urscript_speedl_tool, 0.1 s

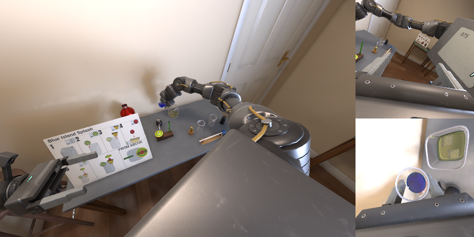R -107 586 697, -37 81 46, 56 59 -59, 51. L -245 330 112, 93 7 35, 35 -34 -87, 110. Base. Head -42 48. Camera 719, 0 74 67, 100 0 0

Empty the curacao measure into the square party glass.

speedl(in_tool([0.009, 0.003, -0.010, 0.45, -0.36, 0.28]), a=5) # right
rq_move(150) # right
speedl(in_tool([0.000, 0.000, 0.000, 0.00, 0.00, 0.00]), a=5) # left
rq_move(0) # left
set_base([0.000, 0.000, 0.00])
set_head([0.00, 0.00])
